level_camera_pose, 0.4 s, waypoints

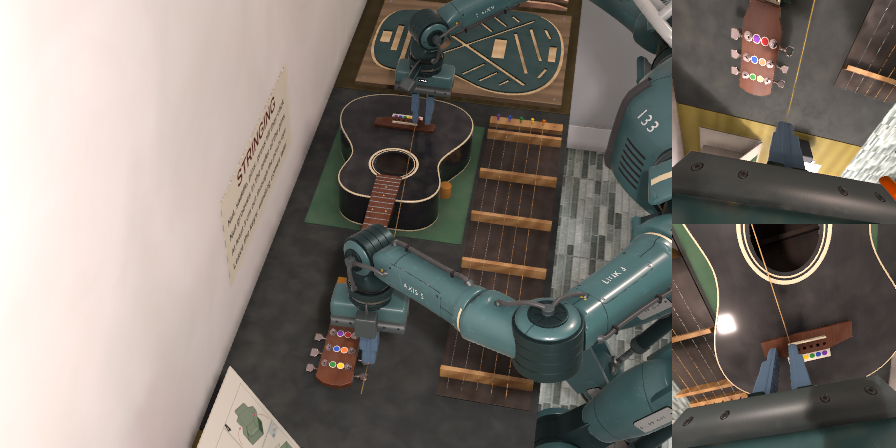R 148 1276 1669, -2 100 1, -97 -2 24, 15. L 26 1232 1016, -1 100 -8, 98 0 -19, 0. Base. Camera 2086, -1 69 73, 100 2 0
R537819667498600501403498524015 L506808504499600492598500481000 B500500500

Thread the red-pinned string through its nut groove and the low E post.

R534811655498600495403499523015 L506808504499600492598499481000
